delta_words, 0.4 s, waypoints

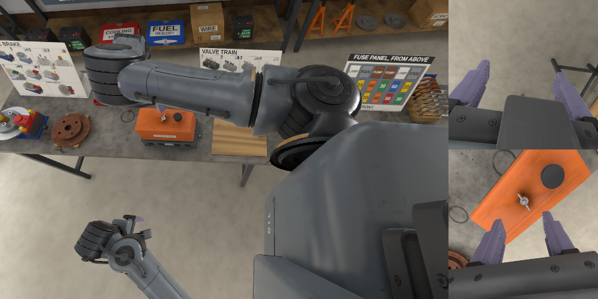R -291 705 489, -1 100 0, 79 1 -61, 54. L -301 717 -23, 0 100 0, 9 0 100, 94. Base. Head -85 68. Camera 994, 0 93 38, 100 0 0

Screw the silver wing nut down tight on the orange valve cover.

R right 1 up 7 away 1 tipaway 0 L right 0
